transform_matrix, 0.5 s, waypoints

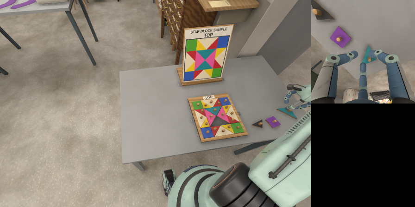R 291 -551 83, -1 1 -100, 51 -86 -2, 31, tips 0 -23 146, 20 12 147, -20 12 146. Base. Head -8 60. Camera 38 201 722, 49 -7 -87, -14 -99 0
matrix: 0.860 0.510 -0.009 0.291 0.510 -0.860 0.013 -0.551 -0.001 -0.016 -1.000 0.083; gripper: 0.031; thumb: 0.000 -0.023 0.146; index: 0.020 0.012 0.147; middle: -0.020 0.012 0.146
base: 0.000 0.000 0.000
head: -0.141 1.048

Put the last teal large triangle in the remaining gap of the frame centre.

matrix: 0.862 0.507 -0.007 0.288 0.507 -0.862 0.003 -0.603 -0.004 -0.006 -1.000 0.058; index: 0.020 0.012 0.146
